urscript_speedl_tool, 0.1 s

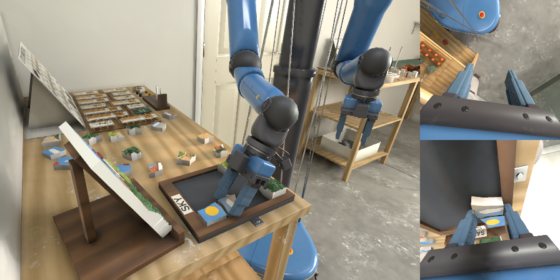R 60 379 463, -43 87 -25, 51 0 -86, 52. L 448 325 723, 0 100 0, 91 0 -41, 60. Base. Camera 416, 2 44 90, 100 -5 0

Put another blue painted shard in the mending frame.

speedl(in_tool([0.000, 0.000, 0.000, 0.00, 0.00, 0.00]), a=5) # right
rq_move(84) # right
speedl(in_tool([0.000, 0.000, 0.000, 0.00, 0.00, 0.00]), a=5) # left
rq_move(93) # left
set_base([0.000, 0.000, 0.00])
